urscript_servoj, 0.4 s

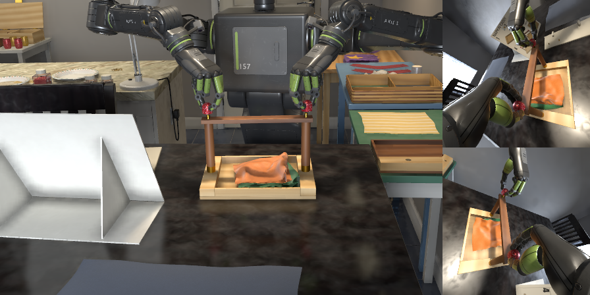R joints 112 38 -100 99 113 -54 -10, 475 -50 1116, 0 0 -100, 37 93 0, 16, tips 15 30 124, 23 59 125, 6 63 125, -10 43 56, -22 42 51. L joints 98 63 -77 120 92 -70 18, 432 181 1116, 1 0 -100, -74 67 0, 17, tips 15 -31 124, 23 -62 125, 7 -64 125, -10 -43 56, -22 -42 51. Torso joints 448. Base. Camera 1694 336 1482, -90 -26 -35, -27 96 -4
servoj([1.9501, 0.6635, -1.7383, 1.7362, 1.9759, -0.9467, -0.1744]) # right
rq_move(212) # right
set_thumb([0.015, 0.030, 0.124]) # right
set_index([0.023, 0.059, 0.125]) # right
set_middle([0.006, 0.063, 0.125]) # right
set_ring([-0.010, 0.043, 0.056]) # right
set_little([-0.022, 0.042, 0.051]) # right
servoj([1.7022, 1.0995, -1.3450, 2.0974, 1.5990, -1.2135, 0.3094]) # left
rq_move(210) # left
set_thumb([0.015, -0.031, 0.124]) # left
set_index([0.023, -0.062, 0.125]) # left
set_middle([0.007, -0.064, 0.125]) # left
set_ring([-0.010, -0.043, 0.056]) # left
set_little([-0.022, -0.042, 0.051]) # left
set_torso([0.448])
set_base([0.000, 0.000, 0.0000])

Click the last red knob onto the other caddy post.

servoj([1.9387, 0.6677, -1.7433, 1.7445, 1.9635, -0.9351, -0.1728]) # right
rq_move(252) # right
set_thumb([0.016, 0.047, 0.119]) # right
set_index([0.022, 0.052, 0.123]) # right
set_middle([0.006, 0.051, 0.120]) # right
set_ring([-0.010, 0.044, 0.055]) # right
set_little([-0.021, 0.041, 0.051]) # right
servoj([1.6860, 1.1027, -1.3513, 2.1067, 1.5815, -1.1992, 0.3137]) # left
rq_move(251) # left
set_thumb([0.017, -0.051, 0.118]) # left
set_index([0.021, -0.053, 0.122]) # left
set_middle([0.006, -0.053, 0.120]) # left
